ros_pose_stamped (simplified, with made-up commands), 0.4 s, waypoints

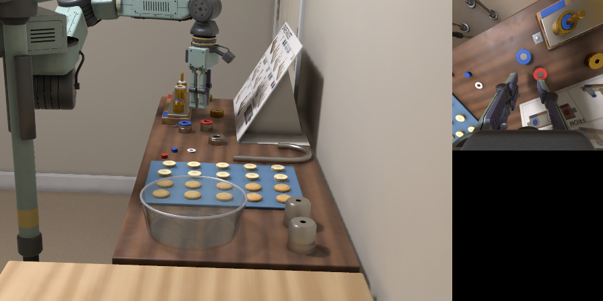R 645 -17 95, 0 1 -100, 88 48 1, 37. Base. Camera -377 -1419 558, 59 74 -33, 79 -61 5
pose: {position: {x: 0.6452, y: -0.0166, z: 0.0949}, orientation: {x: 0.508, y: 0.861, z: 0.004, w: 0.000}}
gripper: {position: 0.0366}
base: {forward: 0.0000, left: 0.0000, turn_left: 0.000}

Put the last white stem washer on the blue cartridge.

pose: {position: {x: 0.5378, y: -0.1270, z: 0.0555}, orientation: {x: 0.444, y: 0.896, z: 0.000, w: 0.001}}
